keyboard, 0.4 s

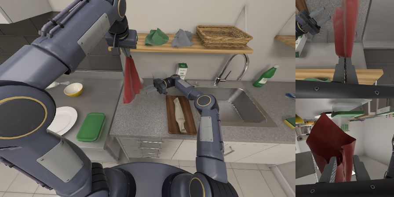R -7 503 526, -92 7 -40, 40 -1 -92, 33. L -95 231 491, 2 85 53, -99 -5 12, 2. Base. Head 3 48. Camera 693, 0 74 67, 100 0 0

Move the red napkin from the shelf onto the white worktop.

R> a21 f3 s1 q5 j1 L> a1 z2
